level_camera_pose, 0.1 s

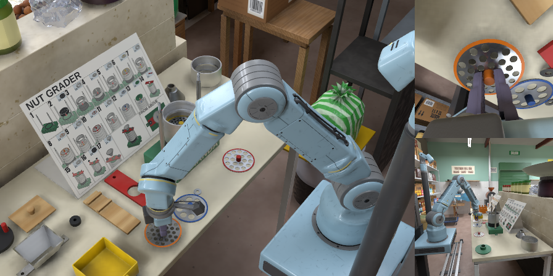R -113 1059 745, -1 100 0, -27 0 96, 13. Base. Camera 1091, 0 70 71, 100 0 0
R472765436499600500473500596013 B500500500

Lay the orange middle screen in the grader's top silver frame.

R474756442499600500473500596000
